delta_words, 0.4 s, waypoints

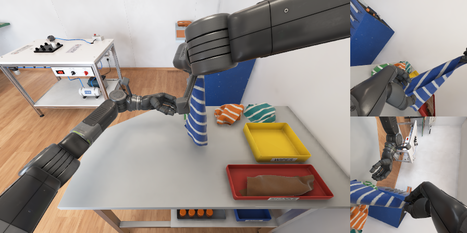R 69 208 418, 52 59 62, -77 0 64, 0, tips 14 43 124, 23 52 126, 4 48 125, -13 47 122, -28 49 109. L -2 392 462, 80 18 -57, -58 -1 -82, 33, tips 15 -23 124, 21 -72 125, 4 -71 125, -13 -71 121, -27 -73 109. Base. Head 0 40. Camera 574, 0 68 73, 100 0 0

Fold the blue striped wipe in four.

R right 0 tipaway 0t504521490i497485494m500494497r500500500l500501500 L right 27 down 8 near 12 tipaway 0 close 12t501494499i500502500m500502500r500500500l500500500 B501500500
